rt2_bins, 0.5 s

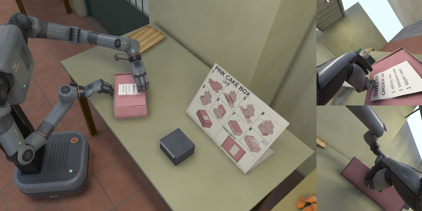R 477 30 52, 70 14 -71, 69 14 71, 0, tips 17 40 124, 24 53 125, 6 52 124, -13 52 121. L 638 -20 108, 11 -41 -91, -21 88 -42, 26, tips 17 -26 123, 25 -68 124, 6 -68 124, -14 -68 121. Base. Camera 637 -958 1107, 6 63 -77, 99 -10 0

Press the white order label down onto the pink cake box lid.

0 132 128 128 128 128 128 255 128 131 127 128 126 128 128 127 128 128 128 128 128 128 130 128 128 128 138 128 128 128 128 128 128 128 128 128 128 128 128 128 128 128
